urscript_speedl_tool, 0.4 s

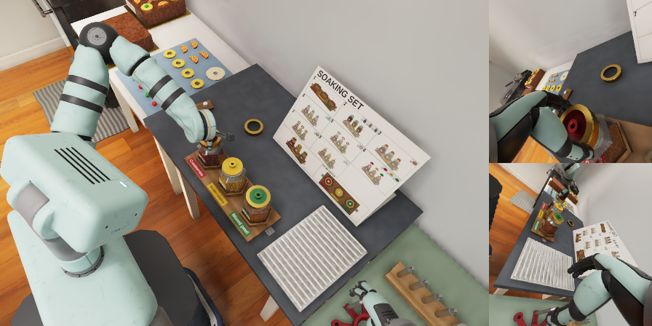R 256 692 78, 0 100 0, -9 0 100, 67, tips 13 0 104, 20 79 106, 6 79 106. L -91 768 583, 0 100 0, 6 0 -100, 63, tips 13 -2 105, 20 -77 105, 5 -77 105. Base. Camera 1745, 2 84 54, 100 -2 0

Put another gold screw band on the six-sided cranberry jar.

speedl(in_tool([0.000, 0.000, 0.000, 0.00, 0.00, 0.00]), a=5) # right
rq_move(44) # right
set_thumb([0.000, 0.000, 0.000]) # right
set_index([0.000, 0.000, 0.000]) # right
set_middle([0.000, 0.000, 0.000]) # right
speedl(in_tool([-0.001, -0.001, 0.012, 0.00, 0.00, 0.00]), a=5) # left
rq_move(104) # left
set_thumb([0.000, 0.000, 0.000]) # left
set_index([-0.002, 0.003, 0.002]) # left
set_middle([0.000, 0.000, 0.000]) # left
set_base([0.000, 0.000, 0.000])
